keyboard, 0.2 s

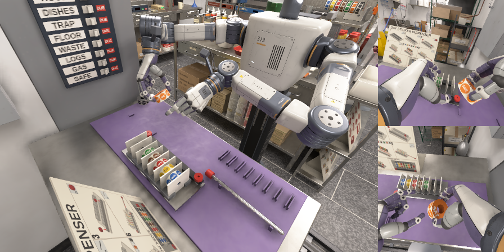R -93 348 583, 54 81 -22, -78 39 -48, 51, tips 15 12 124, 23 77 125, 7 78 126, -10 42 56, -22 42 51. L -41 365 522, -76 64 8, 26 20 94, 46, tips 15 -5 124, 15 -88 125, 6 -43 74, -10 -40 66, -21 -39 59. Base. Camera 568, 2 65 76, 100 -4 0

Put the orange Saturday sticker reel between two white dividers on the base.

R> d4 r12 s22 e6 l4 x15 L> x1
